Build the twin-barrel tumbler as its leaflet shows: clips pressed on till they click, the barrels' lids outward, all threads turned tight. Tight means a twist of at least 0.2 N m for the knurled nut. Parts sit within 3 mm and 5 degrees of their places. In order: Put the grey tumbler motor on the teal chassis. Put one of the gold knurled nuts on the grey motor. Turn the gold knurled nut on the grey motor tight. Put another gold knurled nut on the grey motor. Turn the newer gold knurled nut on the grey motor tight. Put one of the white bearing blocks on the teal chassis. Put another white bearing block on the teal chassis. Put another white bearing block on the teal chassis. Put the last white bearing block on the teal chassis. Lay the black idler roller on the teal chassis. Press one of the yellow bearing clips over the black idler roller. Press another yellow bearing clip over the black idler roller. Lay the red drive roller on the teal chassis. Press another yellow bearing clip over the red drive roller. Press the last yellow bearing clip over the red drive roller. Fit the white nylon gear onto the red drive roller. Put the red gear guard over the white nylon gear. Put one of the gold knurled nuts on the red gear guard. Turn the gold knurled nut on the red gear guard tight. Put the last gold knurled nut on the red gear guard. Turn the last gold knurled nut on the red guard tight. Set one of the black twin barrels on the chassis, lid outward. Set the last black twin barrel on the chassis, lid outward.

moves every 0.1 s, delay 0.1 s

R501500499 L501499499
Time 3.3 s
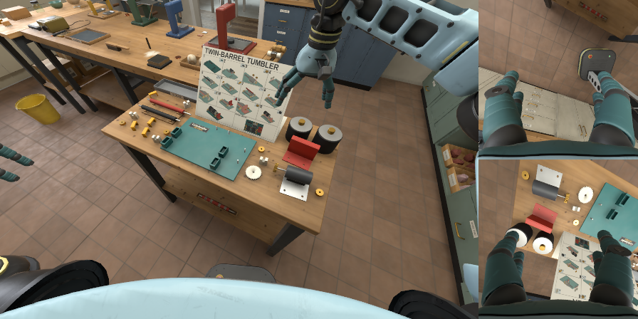C554 R544573355500600500400500507112t519434631i519566631m481566631r481434631e587531293 L374573298500600500600500493112t519566631i519434631m481434631r481566631e385519222

B502503497
B507511488
B515523475
R498500501 B522534463
B529542454
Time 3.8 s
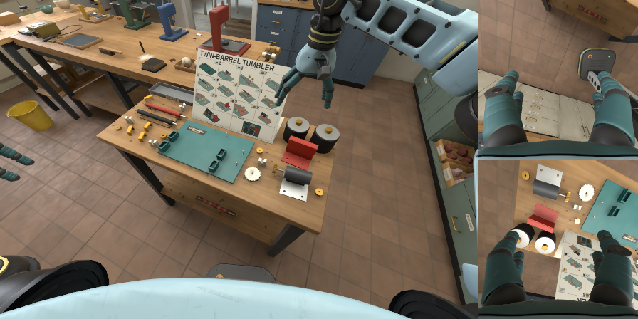C554 R544573356500600500400500507112t519434631i519566631m481566631r481434631e586532295 L374572299500600500600500493112t519566631i519434631m481434631r481566631e385519221

B534548447
B537553442
B537554441
B536552442
B533548446
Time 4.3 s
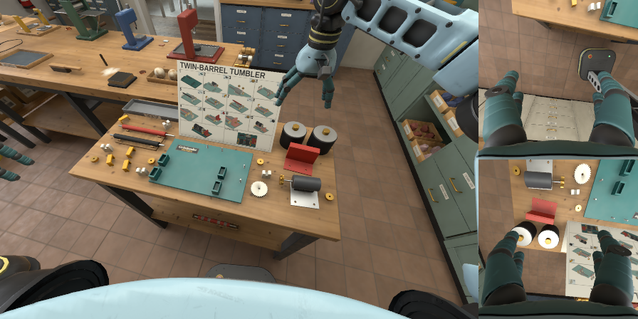C554 R544573355500600500400500507112t519434631i519566631m481566631r481434631e589531293 L374573298500600499600499493112t519566631i519434631m481434631r481566631e388519218

B529542453
B523534463
B516523475
L503498496 B507512487
hold
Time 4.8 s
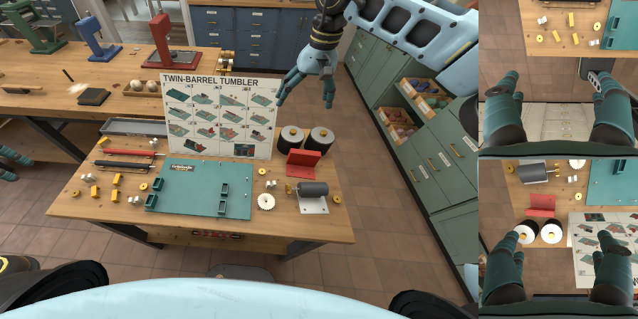C554 R545573354501600500400501507112t519434631i519566631m481566631r481434631e590531291 L375573298500600499600499493112t519566631i519434631m481434631r481566631e387518220

hold
hold
hold
hold
hold
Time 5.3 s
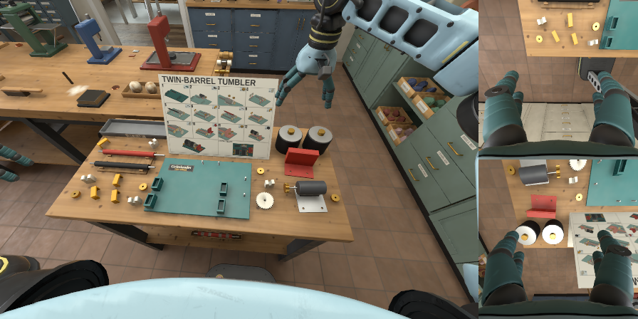C554 R544573355500600500400500507112t519434631i519566631m481566631r481434631e587531294 L374573298500600500600500493112t519566631i519434631m481434631r481566631e385519223

hold
hold
hold
hold
hold
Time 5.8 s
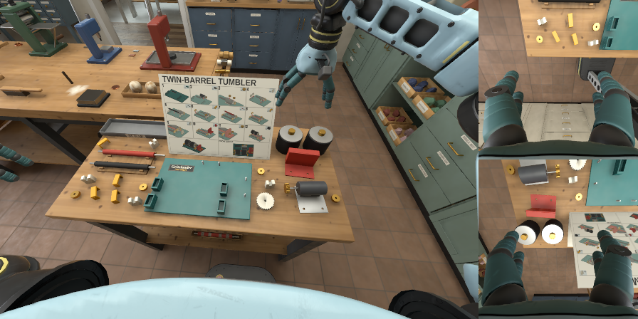C554 R544573355500600500400500507112t519434631i519566631m481566631r481434631e587531293 L374573298500600500600500493112t519566631i519434631m481434631r481566631e385519222

hold
R503502495500493500500t500502501i500497501m500497501r500503501
R506505489500485500500t500510503i500485504m500485504r500515504
R509510483500476500500t500504501i500495502m500495502r500505502
R511514479500470500500t500512503i500481504m500481504r500519504
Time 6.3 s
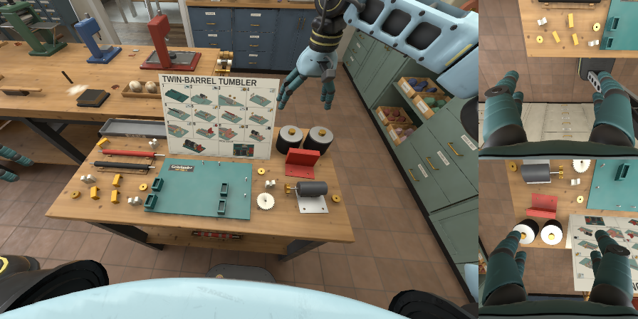C554 R545574353500600500400500497104t519439633i519559633m481559633r481441633e589532292 L374573298500600500600500493112t519566631i519434631m481434631r481566631e385519222

R513519477500468500500t500499498i500503497m500503497r500497497
R513523475500468501500t500504498i500498497m500498497r500502497
R514527472499468501500t500501500i500498500m500498500r500502500
R515530470499467500500t500500499i500502498m500502498r500498498
R516532469499466500500t500502499i500499499m500499499r500501499
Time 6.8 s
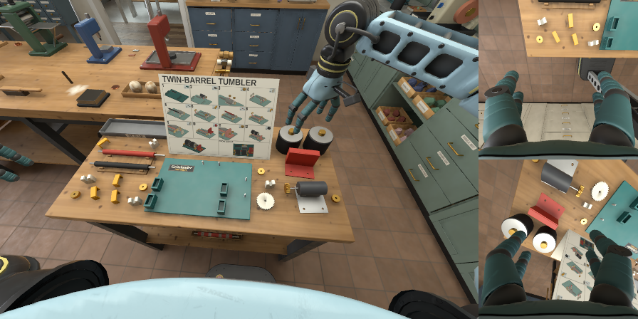C554 R550583344500600500412500453093t519445633i519553633m481553633r481447633e600536287 L374573298500600500600500493112t519566631i519434631m481434631r481566631e385519222

R516532470500466500500t500506498i500495498m500495498r500505498
R515532470500466500500t500501500i500497500m500497500r500503500
R515531471499466500500t500512501i500481501m500481501r500519501
R515531471499466500500t500504499i500497499m500497499r500503499
R514531472499467500500t500508499i500494499m500494499r500506499
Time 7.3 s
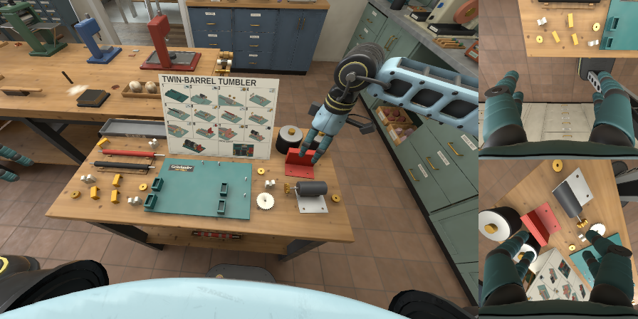C554 R556597332500600501446501416076t519452632i519544633m481544633r481456633e611543279 L374573298500600500600500493112t519566631i519434631m481434631r481566631e385519222

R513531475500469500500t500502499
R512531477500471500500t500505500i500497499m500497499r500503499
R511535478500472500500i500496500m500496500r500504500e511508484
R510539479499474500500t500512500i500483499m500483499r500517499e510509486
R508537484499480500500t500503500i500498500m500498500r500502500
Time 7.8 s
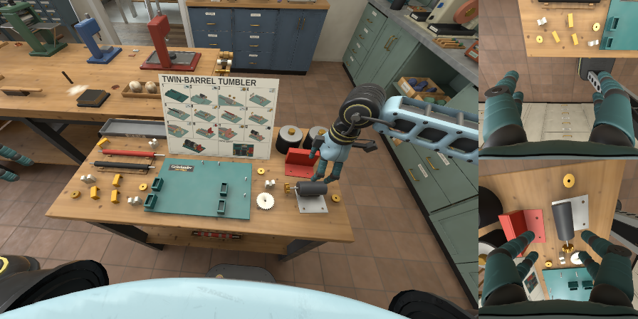C554 R561611322500600500488500401066t519459631i519540631m481540631r481460631e617548271 L374573298500600500600500493112t519566631i519434631m481434631r481566631e385519222

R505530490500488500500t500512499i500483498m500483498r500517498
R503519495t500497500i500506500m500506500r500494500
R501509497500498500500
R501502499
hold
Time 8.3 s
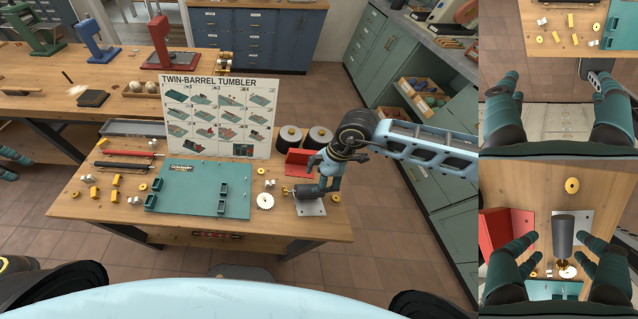C554 R563621318500600500503500400057t519463631i519536631m481536631r481464631e619551269 L374573298500600500600500493112t519566631i519434631m481434631r481566631e385519222

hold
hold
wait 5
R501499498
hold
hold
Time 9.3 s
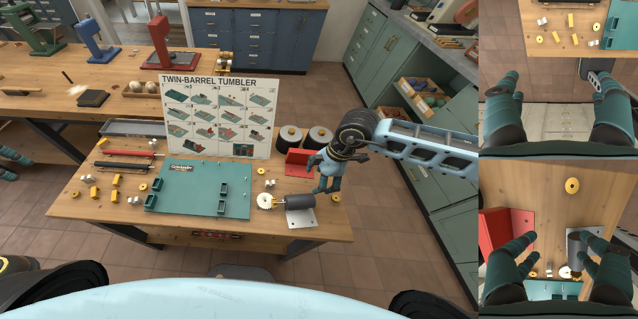C554 R563621318500600500503500400062t519461631i519539631m481539631r481461631e619552269 L374573298500600500600500493112t519566631i519434631m481434631r481566631e385519222

hold
R495496493500499500500
R488494487500498500500
R476494476500497500500
R469497469500496500500
R469502469500496500500
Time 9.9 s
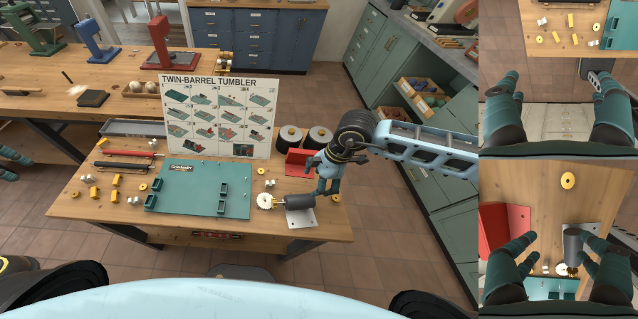C554 R559619315500600500505500400062t519461631i519539631m481539631r481461631e619551269 L374573298500600500600500493112t519566631i519434631m481434631r481566631e385519222

R476505475
R486506485500498501500
hold
R499501497
hold
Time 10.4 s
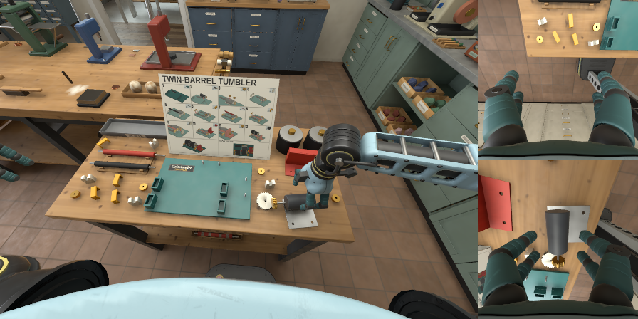C554 R550621306500600500508500400062t519461631i519539631m481539631r481461631e617552272 L374573298500600500600500493112t519566631i519434631m481434631r481566631e385519223

hold
hold
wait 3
R501507499
R501514500
R501522500
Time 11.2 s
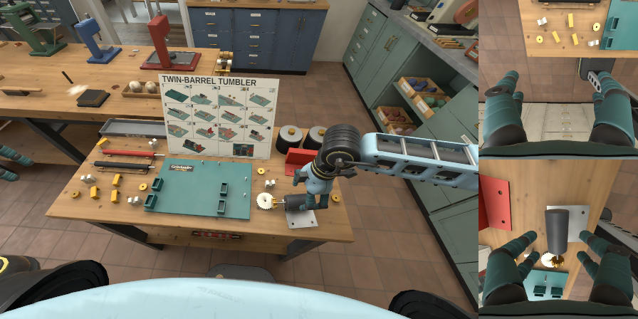C554 R550621306500600500509500400062t519461631i519539631m481539631r481461631e617552272 L374573298500600500600500493112t519566631i519434631m481434631r481566631e385519222

R501526500
R501527500
R501526499
R501523499
R501520498e497505503
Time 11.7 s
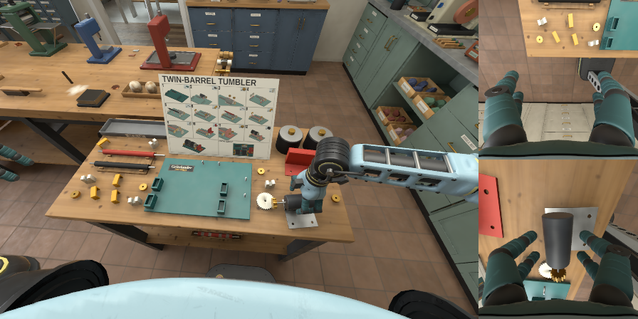C554 R550631306500600500509500400062t519461631i519539631m481539631r481461631e616557273 L374573298500600500600500493112t519566631i519434631m481434631r481566631e385519222

R501513499
hold
hold
hold
Rt500505500i500495500m500495500r500505500
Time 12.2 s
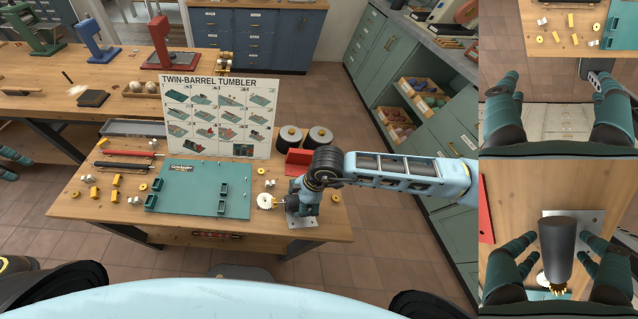C554 R550637306500600500509500400062t519461631i519539631m481539631r481461631e615558274 L374573298500600500600500493112t519566631i519434631m481434631r481566631e385519222

hold
Rt500505500i500495500m500495500r500505500
Rt500505500i500495500m500495500r500505500
Rt500505500i500495500m500495500r500505500
Rt500505500i500495500m500495500r500505500
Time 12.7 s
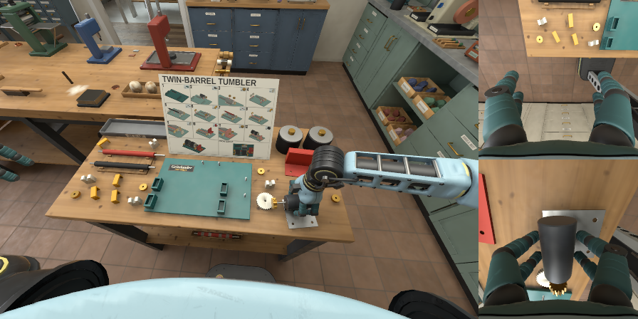C554 R550637306500600500509500400049t519468631i519533631m481533631r481467631e615558274 L374573298500600500600500493112t519566631i519434631m481434631r481566631e385519222

Rt500505500i500495500m500495500r500505500
Rt500500499i500495500m500495500r500505500
Rt500499500i500498500m500498500r500501500
Rt500513497i500482495m500482495r500518495
Rt500526491i500465485m500465485r500536485
Rt500534485i500454474m500454474r500548473
